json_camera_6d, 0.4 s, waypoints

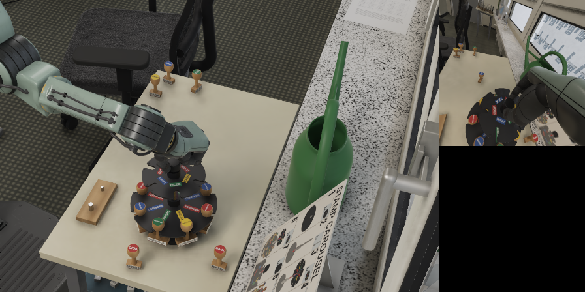R -96 35 1519, -17 58 79, 77 -42 48, 13, tips 20 33 148, 21 76 150, 8 54 76, -13 51 68. Camera 2032, 4 -71 -70
{"arm": {"position": [-0.096, 0.035, 1.519], "rotation": [-0.610, -0.697, 0.378, 0.774, -0.419, 0.475], "gripper": 0.013, "thumb": [0.020, 0.033, 0.148], "index": [0.021, 0.076, 0.150], "middle": [0.008, 0.054, 0.076], "ring": [-0.013, 0.051, 0.068]}}

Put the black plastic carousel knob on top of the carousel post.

{"arm": {"position": [-0.097, 0.036, 1.520], "rotation": [-0.194, -0.825, 0.531, 0.978, -0.118, 0.175], "gripper": 0.000, "thumb": [0.020, 0.042, 0.146], "index": [0.021, 0.069, 0.148], "middle": [0.008, 0.054, 0.076], "ring": [-0.013, 0.051, 0.068]}}
